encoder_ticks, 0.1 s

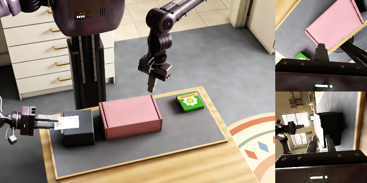R joints 70 76 -114 96 5 57 -39, 431 -213 993, 14 97 -21, -3 -21 -98, 25. L joints 111 48 -107 117 -75 12 -68, 439 155 1084, 5 -12 -99, -73 -68 5, 0. Torso joints 822. Base. Camera 1502 -222 2151, -69 21 -69, 28 96 2
2840,2912,746,3142,2104,2691,1609,25,3316,2590,830,3374,1191,2187,1280,0,822,0,0,2048

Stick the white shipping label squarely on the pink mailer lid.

2840,2912,746,3142,2103,2691,1609,2,3316,2590,830,3373,1191,2187,1280,0,822,0,0,2048
